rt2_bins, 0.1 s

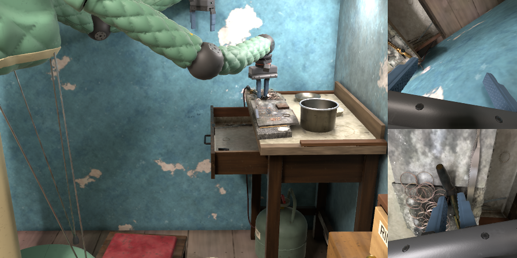R 929 -353 48, 0 0 -100, -87 48 0, 19. L 887 -45 306, 0 0 -100, 0 100 0, 110. Camera -528 -1504 575, 64 69 -34, 73 -68 -3

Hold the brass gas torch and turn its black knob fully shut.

0 128 128 129 128 128 128 212 128 128 128 128 128 128 0
